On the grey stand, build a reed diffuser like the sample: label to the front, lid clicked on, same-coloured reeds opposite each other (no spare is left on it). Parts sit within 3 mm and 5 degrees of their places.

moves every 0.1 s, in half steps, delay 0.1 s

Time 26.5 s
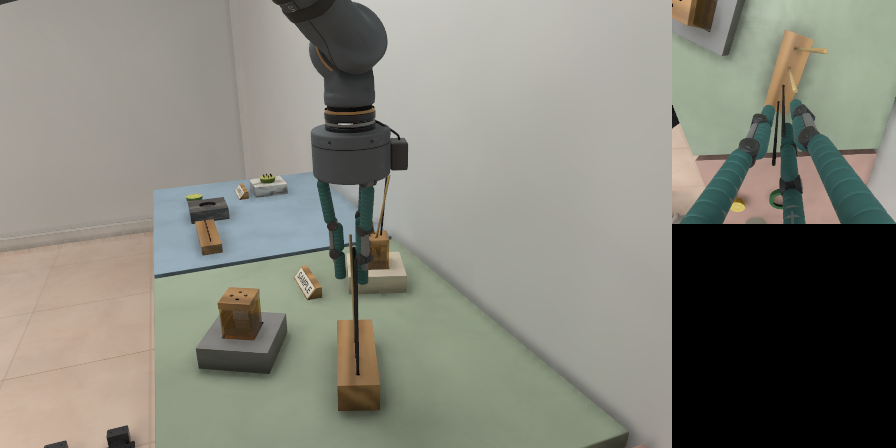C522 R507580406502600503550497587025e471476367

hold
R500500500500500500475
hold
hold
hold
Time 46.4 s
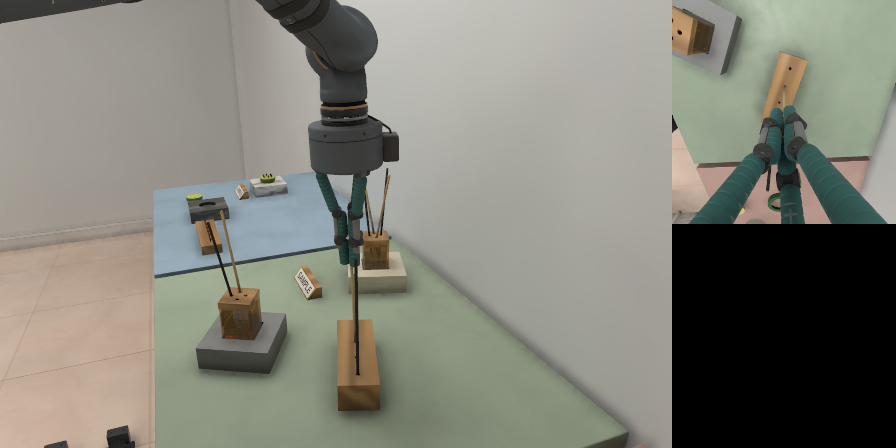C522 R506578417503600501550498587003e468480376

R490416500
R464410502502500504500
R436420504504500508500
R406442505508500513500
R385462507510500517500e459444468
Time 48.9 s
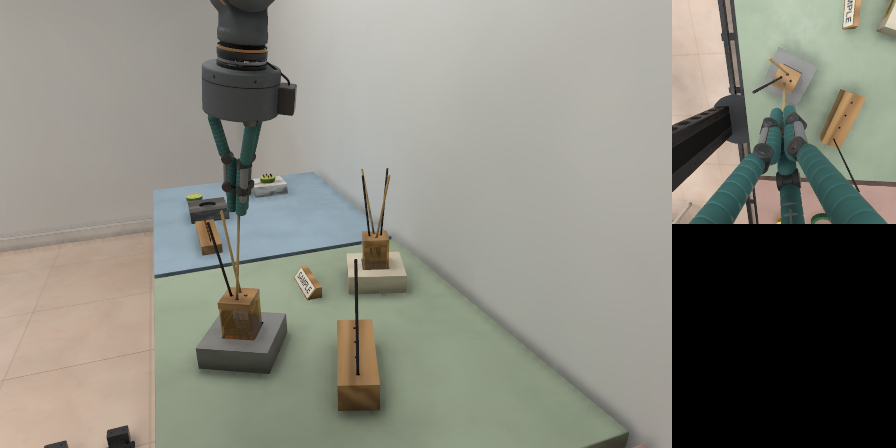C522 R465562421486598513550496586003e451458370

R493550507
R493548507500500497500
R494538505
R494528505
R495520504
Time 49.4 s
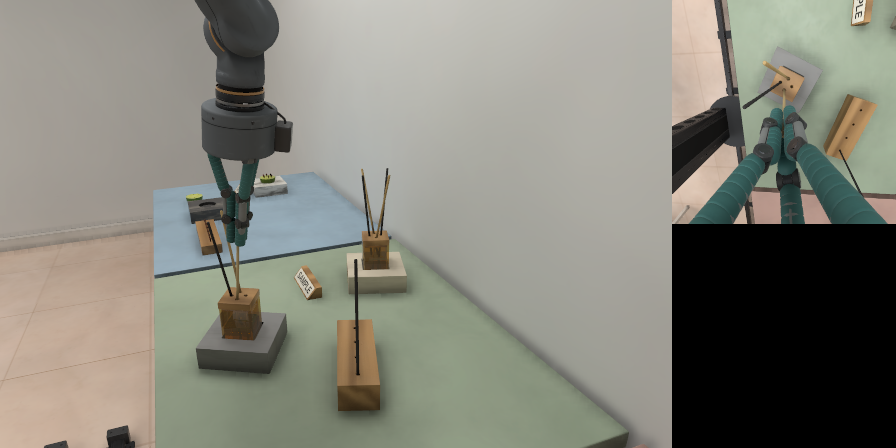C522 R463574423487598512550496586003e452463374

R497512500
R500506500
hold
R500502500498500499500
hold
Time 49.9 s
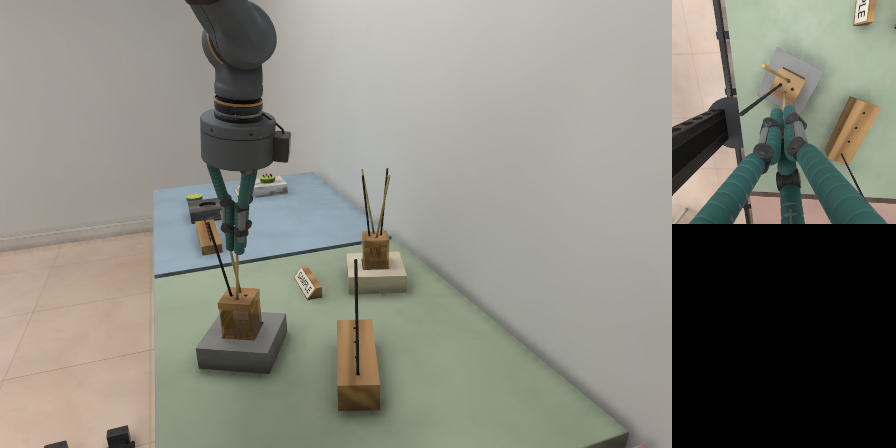C522 R462577423488598512550496586003e452465376

hold
R500502500500500500512
hold
R500502500
hold
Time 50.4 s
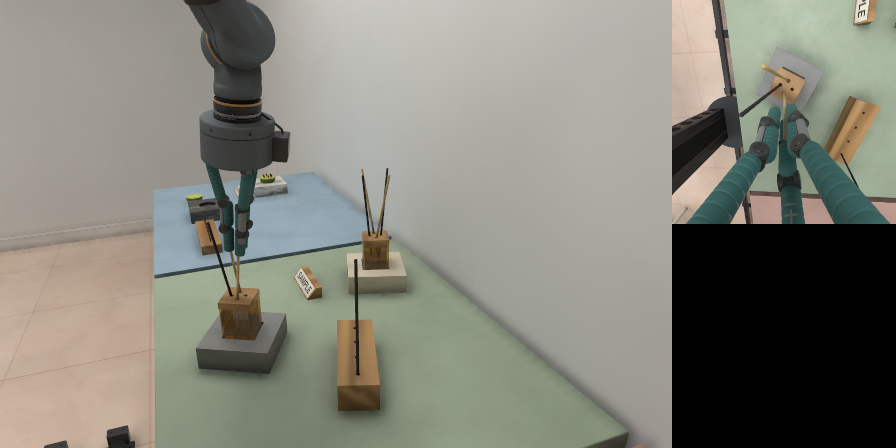C522 R462577423488599512550496586017e452465376

hold
hold
R502484497
R505464496
R510436493
R516420487500500500506
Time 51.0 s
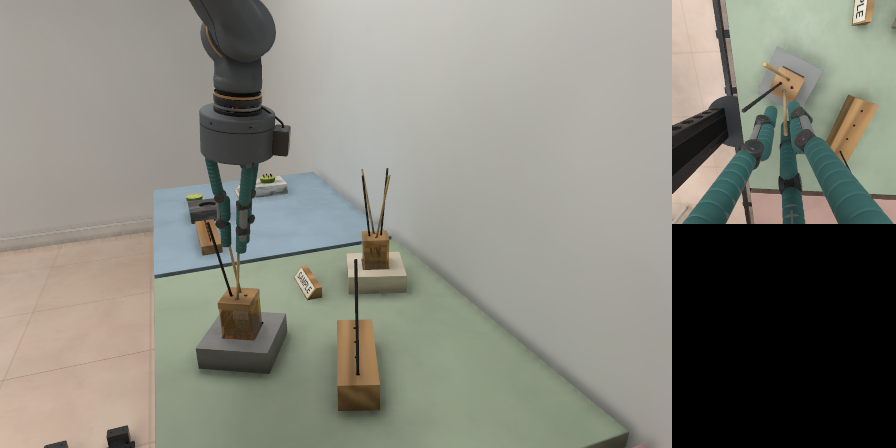C522 R463572422488599512550496586018e451460372

R535434478498500499500
R556460466495500497500
R586488451492500494500
R606504440491500491500
R615510434491500491500
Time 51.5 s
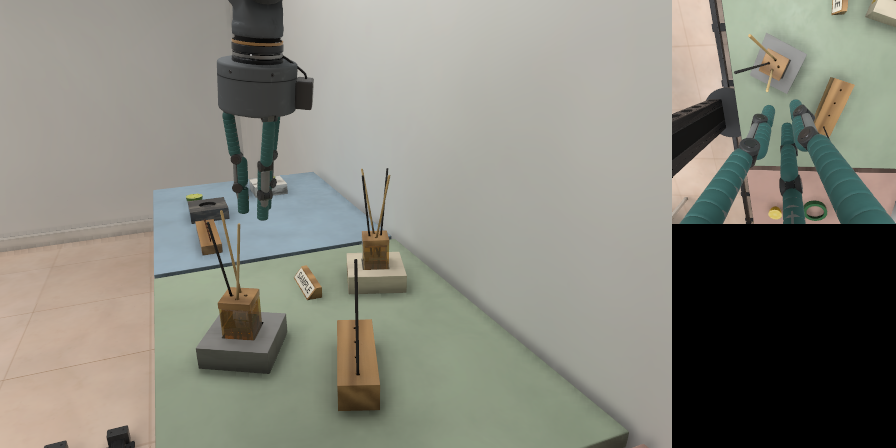C522 R476559415491599509550496586024e454456366

R609508435493500490500
R594508444493500490500
R574506457493500493500
R551504473496500495500
R530502485498500496500
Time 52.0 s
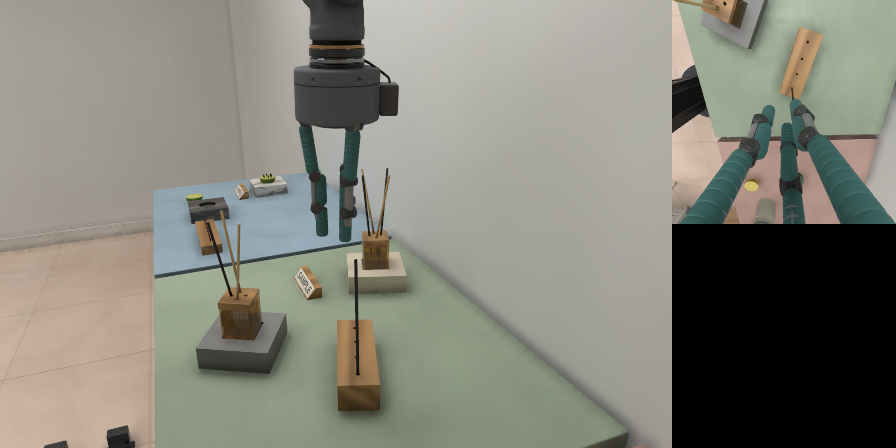C522 R503561399498600502550499586024e467462360

R515500493
hold
hold
hold
hold
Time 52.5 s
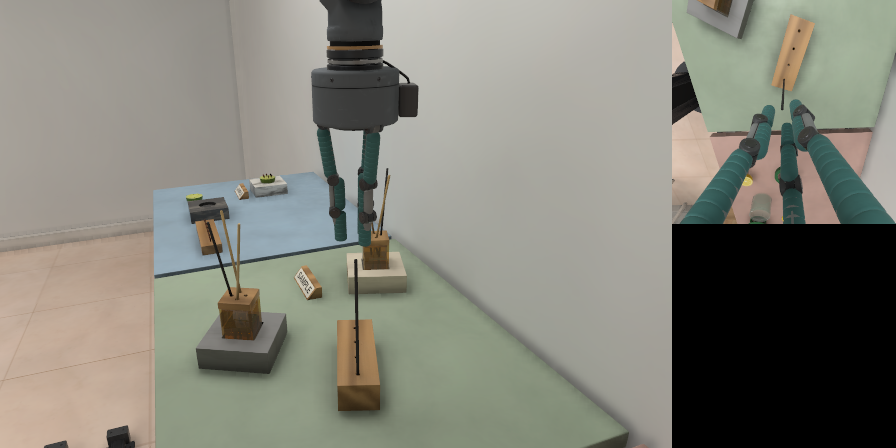C522 R507562396500600501550499586024e468463359

R498512496501500498500
R497526493
R499542494503500500500
R500556497503500500500
R501560498
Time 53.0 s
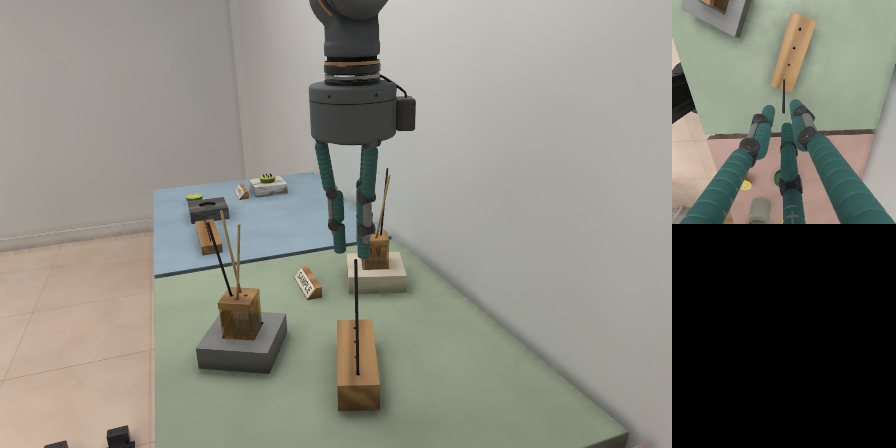C522 R507569395501600503550497586024e470465360

R499556502
R499540502
R499526502
R500512500
hold
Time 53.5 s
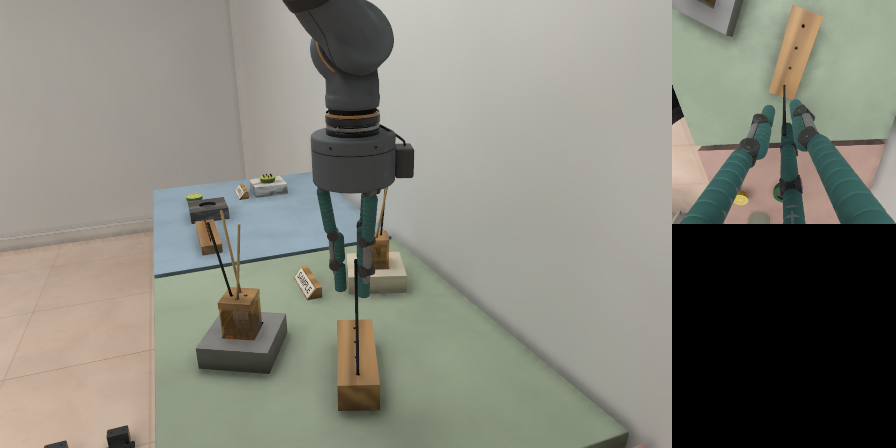C522 R507580396501600503550497586024e472471362

hold
R500500500500500500476
hold
hold
hold
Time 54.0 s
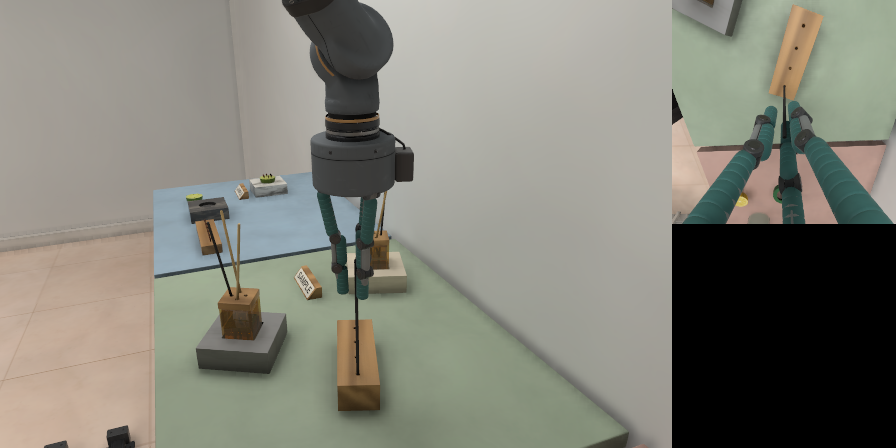C522 R507581396501600503550497586010e472471362

hold
hold
hold
hold
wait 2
R500484500
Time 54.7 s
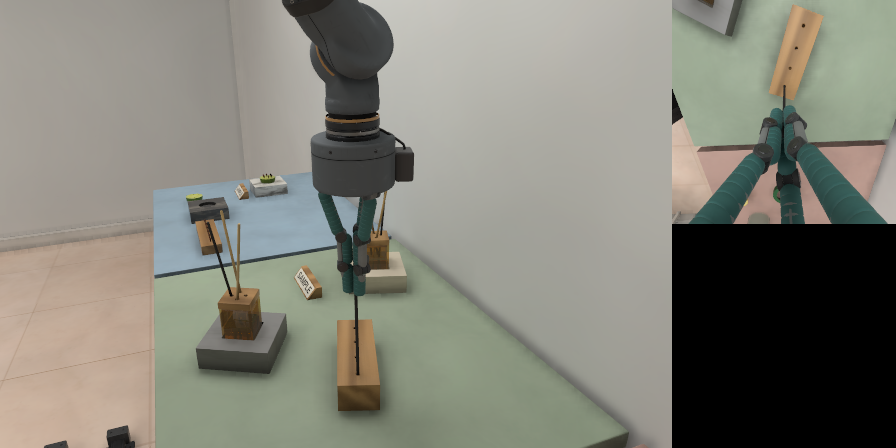C522 R507581396501600503550497586003e472471362

R500464500
R498434499
R493412503
R474414523496500502500
R453428550494500505500
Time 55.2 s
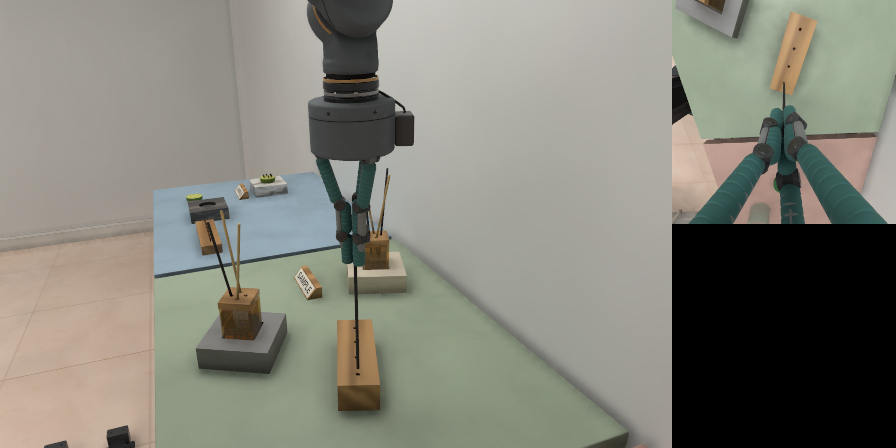C522 R506565396501600503550496586003e467461359

R431452576490500507500
R418472591487500508500
R412480597487500508500
R413480595489500509500
R418480589490500507500
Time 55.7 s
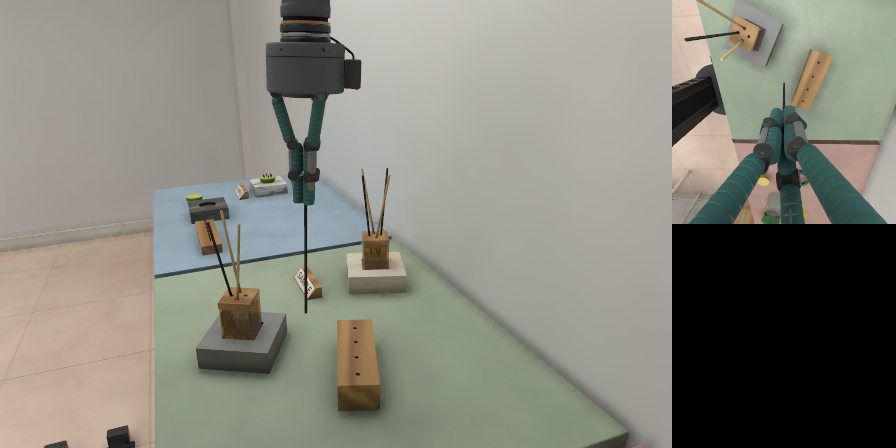C522 R485554418494600494550508586003e455466379

R425484582491500506500
R438494564494500505500
R453506545497500505500
R475516521498500503500
R492522504
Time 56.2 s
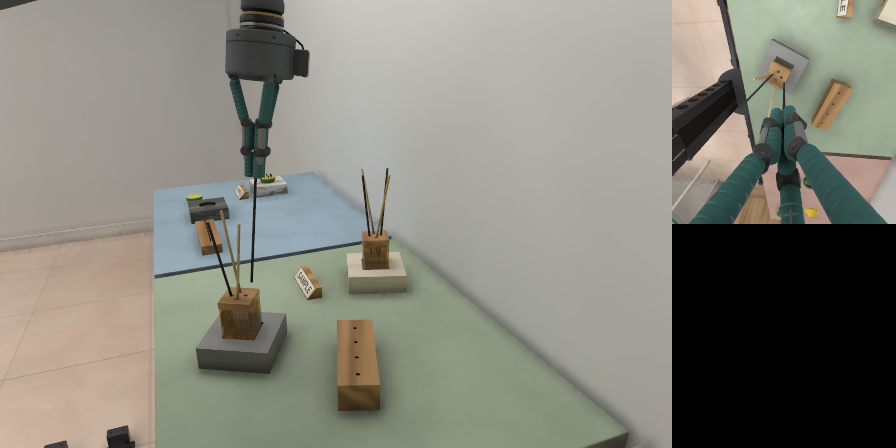C522 R469551435489599487549516585003e448477393

R501516498
hold
hold
hold
R500502497
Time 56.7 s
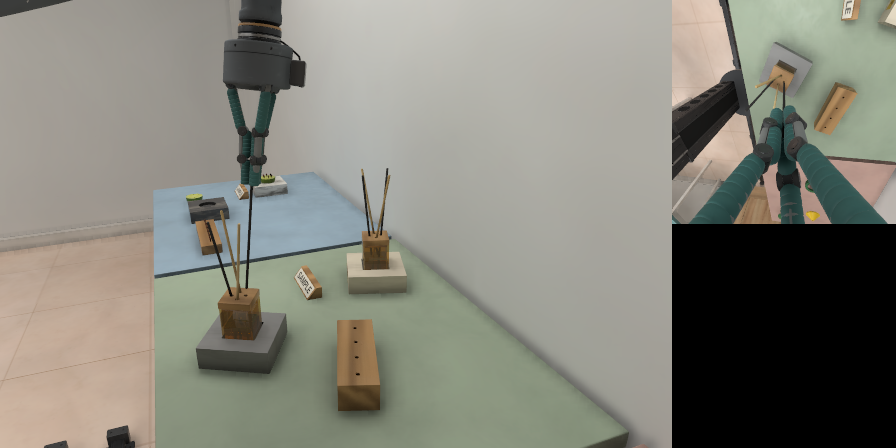C522 R468554436489598487549517585003e448479394

R500506497
R500510497
R500512497
R498512499
R498514499
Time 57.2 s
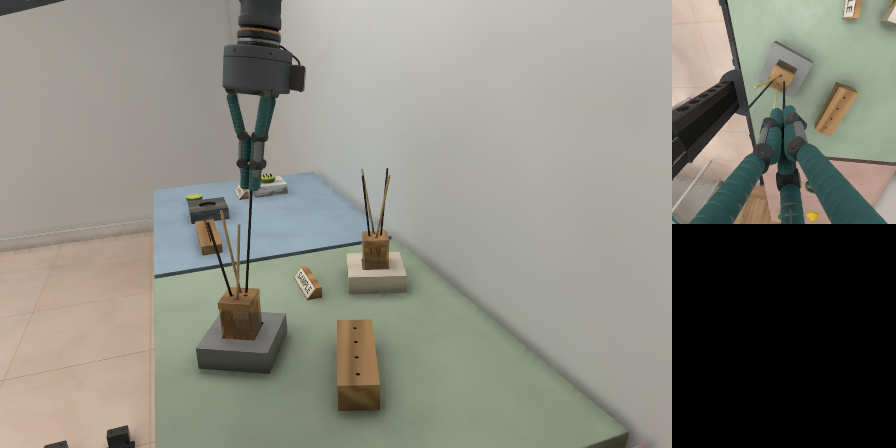C522 R468557435489598487549517585003e448478394

R497520498
R496528495
R495540494
R495548494
R493550493e506514495
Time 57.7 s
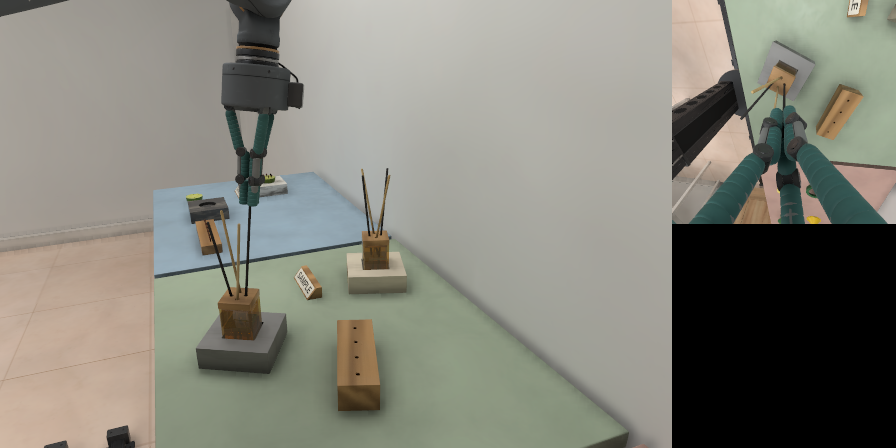C522 R467563434489598487549517585003e448479393

R493546493503500500500e507510490
R496538492
R497528493
R497520498
R496514499
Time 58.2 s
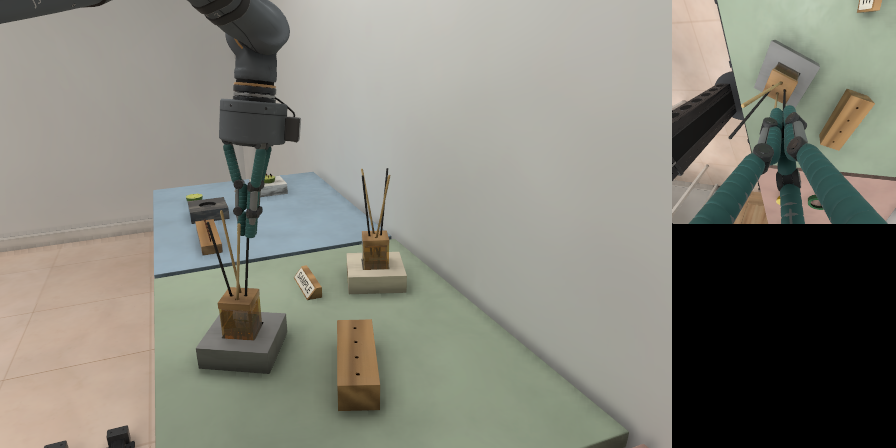C522 R465575432489599488549516586003e449482392

R498506499501500498500
hold
hold
R500502500
hold
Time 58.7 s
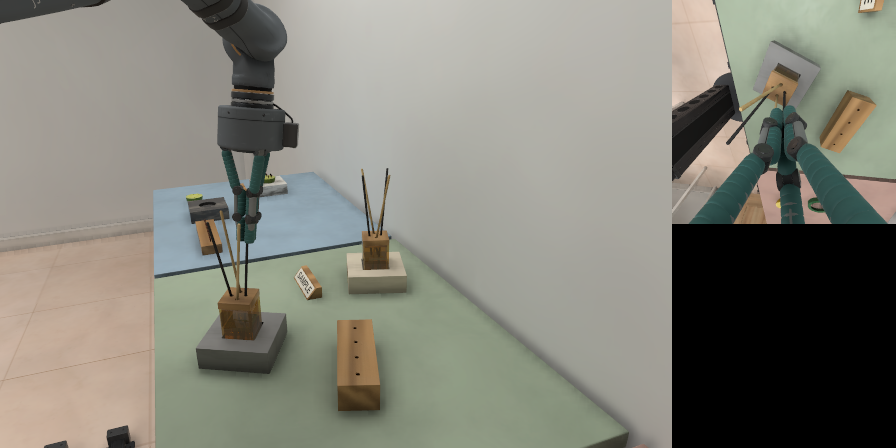C522 R465577432489599488549515586003e449481392

hold
R500502500500500500512
hold
hold
hold
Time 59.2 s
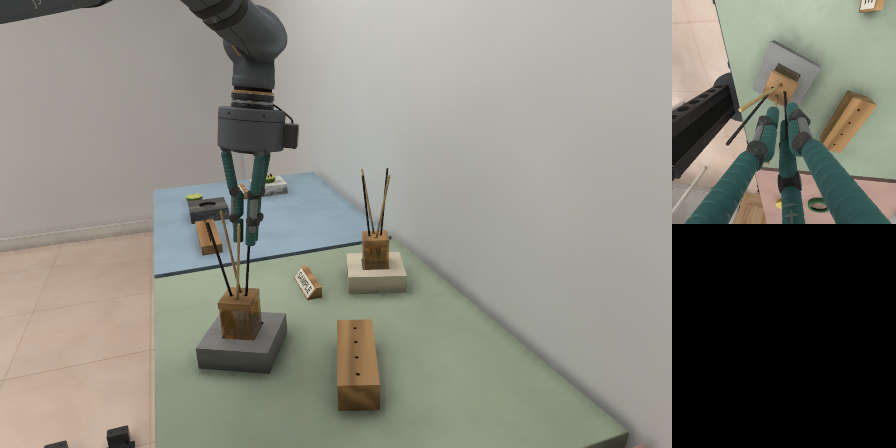C522 R465577432489599488549516586018e449481392

hold
hold
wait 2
R502488501
R504472505
R507446507
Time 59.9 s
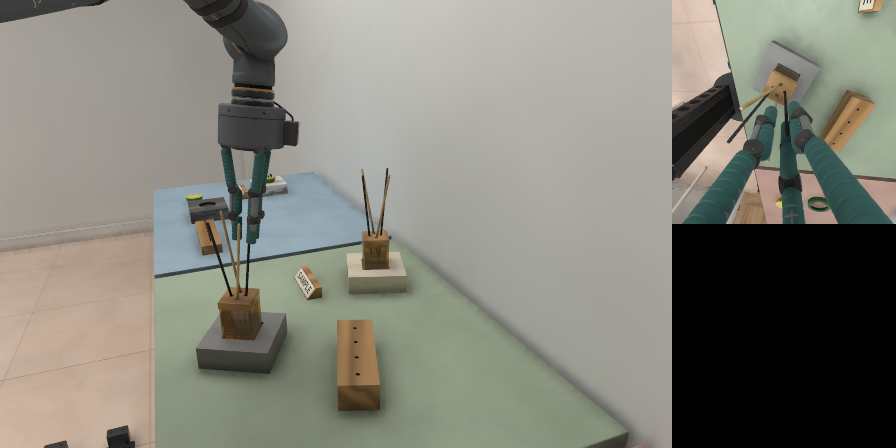C522 R465574432489599488549515586018e449480392

R507428510
R507424507505500496500
R503434502509500491540
R499452494515500486540
R494468491520500485540
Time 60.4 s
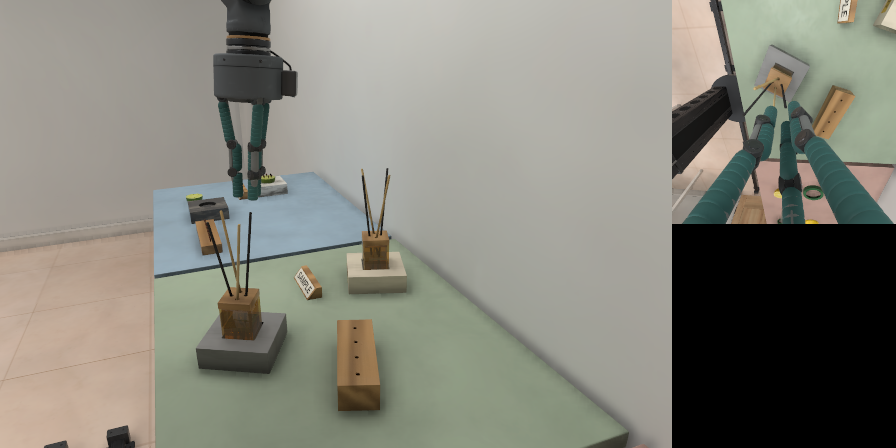C522 R466556434496600496550506586023e446467385

R492474487523500485540
R492476487523500482539
R493476490522500483500
R491478491520500485500
R495484494515500489500
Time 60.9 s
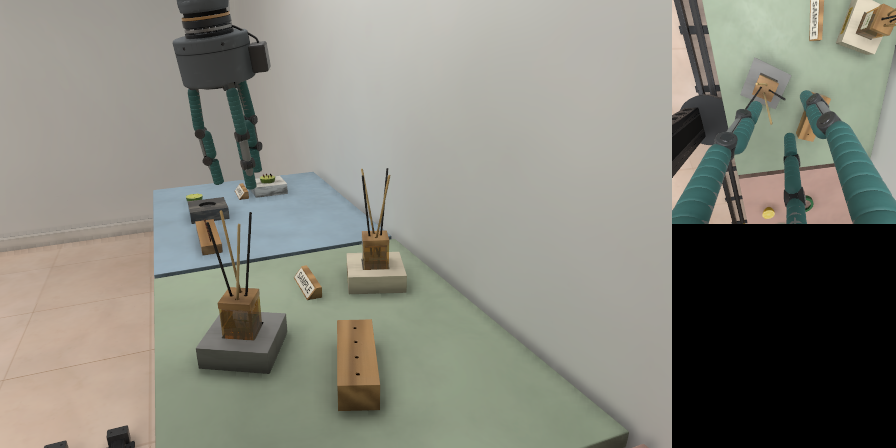C522 R464550430512598517549479585067e439451368

R496490495509500494500
R500496497
R500500500
hold
hold
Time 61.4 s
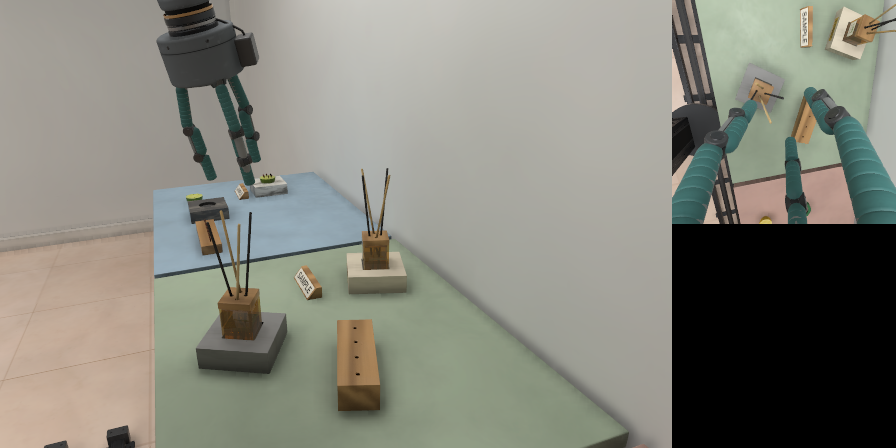C522 R464548430515597521548474584070e438449365

hold
hold
hold
hold
hold
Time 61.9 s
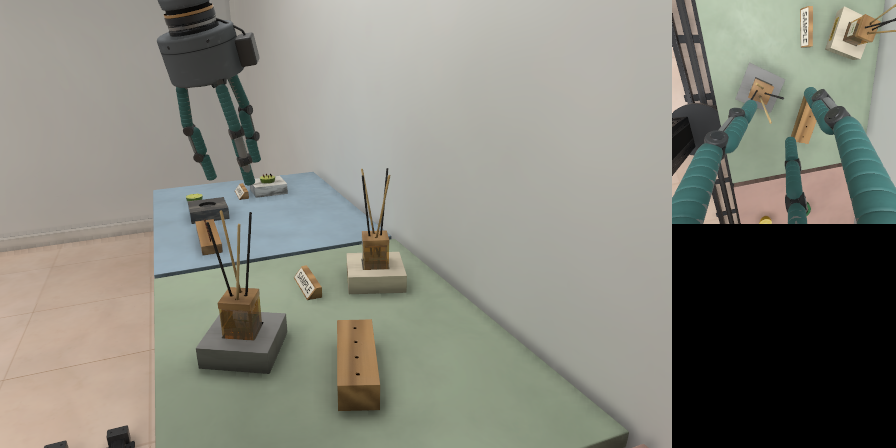C522 R464548430515597521548475584070e438449365

hold
hold
hold
hold
hold
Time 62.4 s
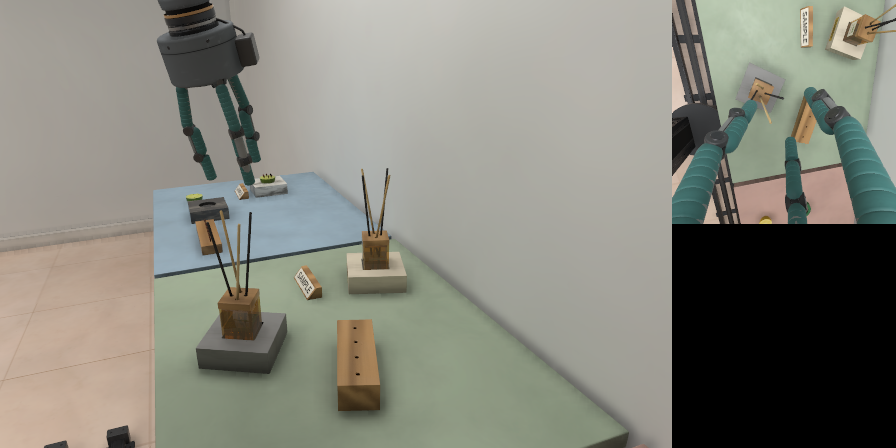C522 R464548430515597521548475584070e438449365

done
